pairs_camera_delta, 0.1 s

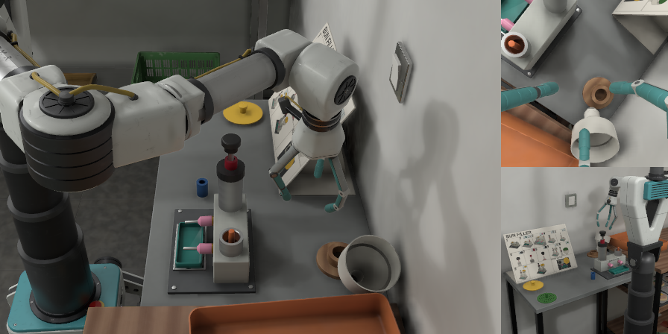R 113 46 1048, 1 60 80, 98 -16 10, 75, tips 0 -44 199, 38 22 200, -38 22 199. Camera 897, 3 -77 -64

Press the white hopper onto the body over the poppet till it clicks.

position x=+50 y=+50 z=-13 rotation rx=+4.6 ry=+3.0 rz=+2.1 grip=+30 thumb thumb_x=+0 thumb_y=-17 thumb_z=+0 index index_x=+16 index_y=+9 index_z=+0 middle middle_x=-16 middle_y=+9 middle_z=+0
